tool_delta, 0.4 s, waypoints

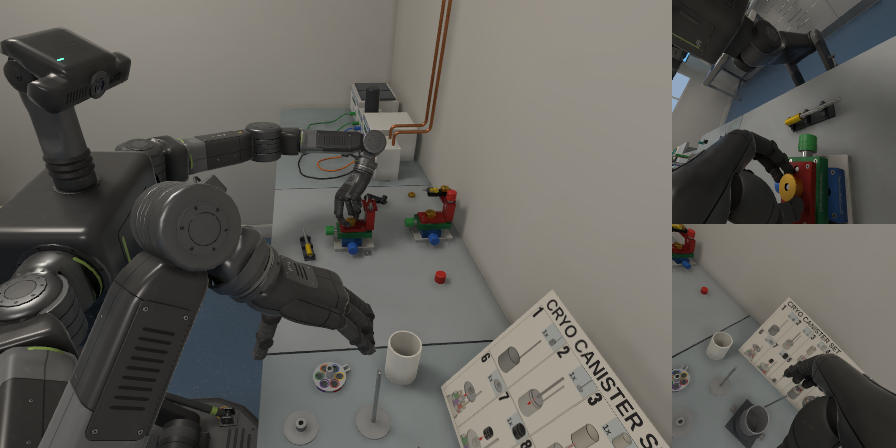R -24 388 319, 0 100 0, 96 0 27, 96, tips 15 -12 123, 21 106 124, 4 106 125, -13 107 122, -28 104 102. L 56 665 983, 17 97 -19, 76 0 65, 25, tips 18 -28 124, 23 -69 125, 6 -68 125, -10 -40 60, -21 -39 54. Base. Camera 746, 1 57 82, 100 -2 0

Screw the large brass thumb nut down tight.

R501499500 L501499497482501430503t499501500i500498500m500498500r500500500l500500500 B500500500
